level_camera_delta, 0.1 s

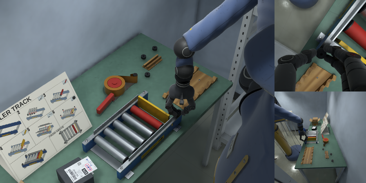R 204 1367 1195, 0 100 0, -99 0 15, 17, tips 0 -21 176, 15 17 177, -15 21 178. Base. Camera 1460, 0 72 70, 100 -1 0

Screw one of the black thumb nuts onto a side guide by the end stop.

R499501500500548500485t500513494i500493497m500487496 B500500500
